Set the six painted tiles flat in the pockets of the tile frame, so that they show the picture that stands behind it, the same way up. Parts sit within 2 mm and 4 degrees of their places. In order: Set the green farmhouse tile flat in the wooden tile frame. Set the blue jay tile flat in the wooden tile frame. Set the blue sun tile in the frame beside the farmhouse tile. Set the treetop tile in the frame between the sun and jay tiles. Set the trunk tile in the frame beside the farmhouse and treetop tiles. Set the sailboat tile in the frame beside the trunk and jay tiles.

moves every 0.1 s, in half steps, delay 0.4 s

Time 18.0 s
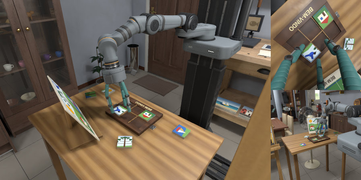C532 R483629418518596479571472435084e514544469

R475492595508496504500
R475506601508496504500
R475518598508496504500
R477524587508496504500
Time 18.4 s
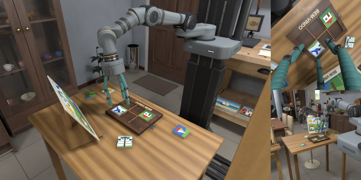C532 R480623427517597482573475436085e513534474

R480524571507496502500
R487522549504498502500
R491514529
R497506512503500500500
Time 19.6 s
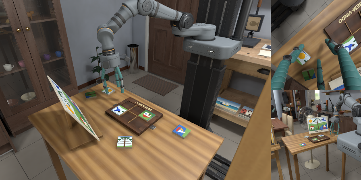C532 R471628459512599490577484438085e507526491

B500465500
B500478500
hold
hold
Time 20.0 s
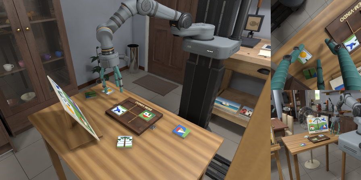C532 R469628462512599491577485438085e504526494

hold
hold
hold
hold
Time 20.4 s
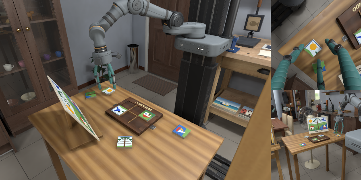C532 R460628470513599490576484438085e496526501

hold
hold
hold
R503520500
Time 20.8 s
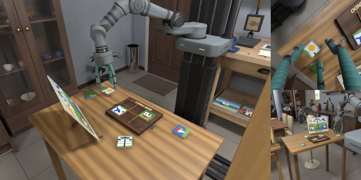C532 R461628469512599490577484438085e497526500

R506538501
R504536499
R500522500500500500481
hold
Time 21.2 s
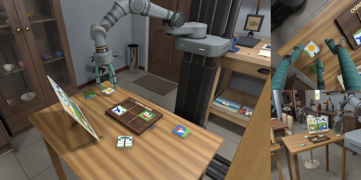C532 R461628469512599490577484438085e497526500

R500502500
hold
hold
hold
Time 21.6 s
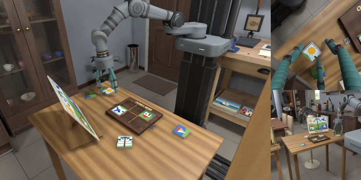C532 R462635469512599491577484438083e496530500

R500500500500500500494
R500490500
R502480499
R506466488498506501500
R514460475497516500505
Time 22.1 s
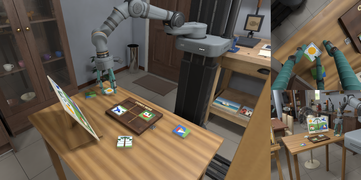C532 R462635469512599491577485438068e496530500

R525458449497532500500
R536462424499546498500
R548468400497558500500
R555476385497568500500
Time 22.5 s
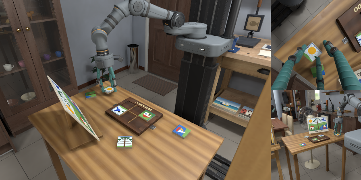C532 R462631468512599490576484436068e497527500

R558484380496574501500
R558490383497576502500
R558498386497576502500
R556504387497574502500
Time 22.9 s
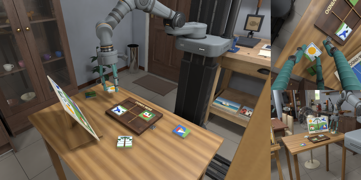C532 R469623453508599485552483416068e504519493

R556510387495576504500
R557516391498574504500
R551518403498566504500
R540518423499554506500
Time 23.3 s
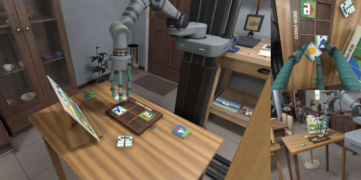C532 R482621428497598482500482402068e518515477

R527512448498538504500
R515506469498524501500
R506502488
R502502496500504500500
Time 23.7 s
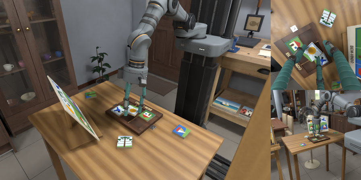C532 R494624405486598485451480415068e532521458

R500500500
hold
R500500500
R499508498
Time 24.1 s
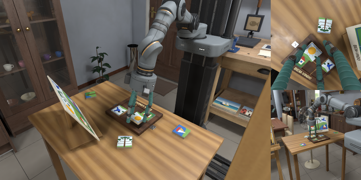C532 R498626397481597488436478427068e538526451

R498518497501500502500
R500522497
R502518499
R506510501
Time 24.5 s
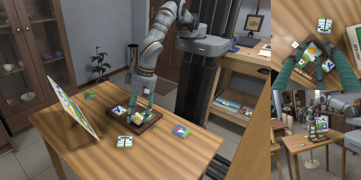C532 R498626397481597488435478427068e538526451

R507504502
R504504499501500494500
R502506499502500489500
R499508498501500487500
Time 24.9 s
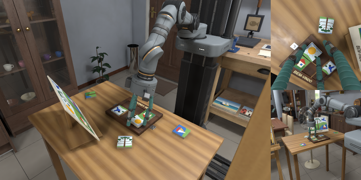C532 R498630397480597489435478427068e538529450

R499508498498500491510
R500504500498500494509
hold
hold
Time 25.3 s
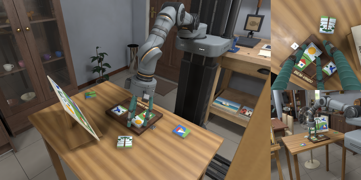C532 R498631397484598490435482427068e537532450

hold
hold
hold
R500492500500500500508
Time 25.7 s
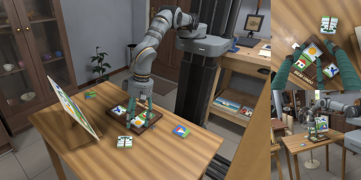C532 R498632397489599489434485427077e534534450

R499484498
R495474486496490505500
R488466469488478511500
R479464444476456515500
R468470422464438519500
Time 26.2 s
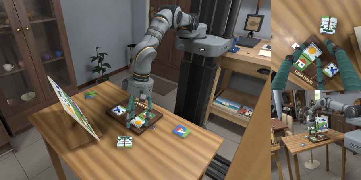C532 R498631397489599489434484427080e534534451

R460492418457432516500e446528535
R458508422458434514500e432574543
R465514442464448509500
R479512458472464503500
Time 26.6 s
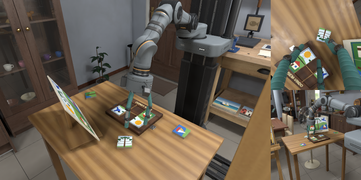C532 R495624388485595474454470416085e534529452

R491506474483480500500
R497504490
hold
hold
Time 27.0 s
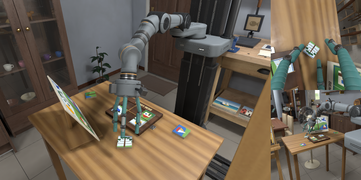C532 R488626374495584446494445416085e523541459

R501522502
R503540500
R502538499499500498500
R500522500499500498481
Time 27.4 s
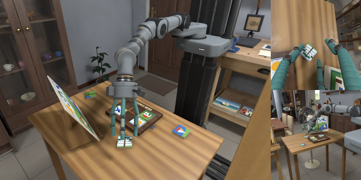C532 R487627372499581441499441419085e520548461

R498508501
hold
R500500500
hold
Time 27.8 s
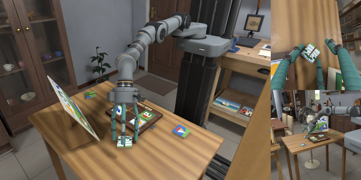C532 R488633372499581441498441419085e520552460

hold
R500500500500500500494
R500494500
R503484500
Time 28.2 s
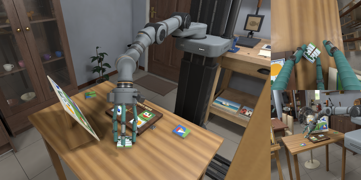C532 R487634372499581441498441419068e520554460

R517472503500494500500
R538466504500484500505
R574468510500468500500
R607476513502454499500
R621494516502448499500
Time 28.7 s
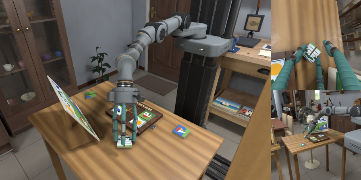C532 R488632372499581441498441419068e520552461

R619512517502448499500
R591522513500460500500
R556520509499474498500
R525520507500488497500
